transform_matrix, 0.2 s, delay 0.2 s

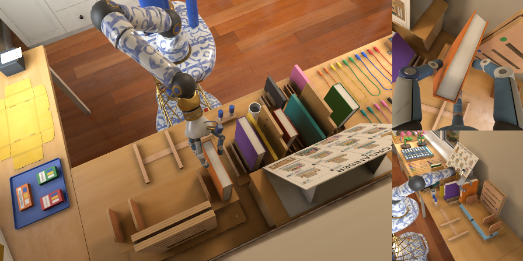R 651 -84 306, 65 -1 -76, 2 -100 3, 63, tips 0 -40 147, 34 20 147, -34 20 146. Base. Camera 929 -170 1129, -42 9 -90, 39 92 -9
matrix: 0.761 0.017 0.649 0.651 0.032 -0.999 -0.011 -0.084 0.648 0.029 -0.761 0.306; gripper: 0.063; thumb: 0.000 -0.040 0.147; index: 0.034 0.020 0.147; middle: -0.034 0.020 0.146
base: 0.000 0.000 0.000

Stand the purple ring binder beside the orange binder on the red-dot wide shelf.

matrix: 0.761 0.017 0.649 0.634 0.032 -0.999 -0.011 -0.083 0.648 0.029 -0.761 0.325; gripper: 0.064
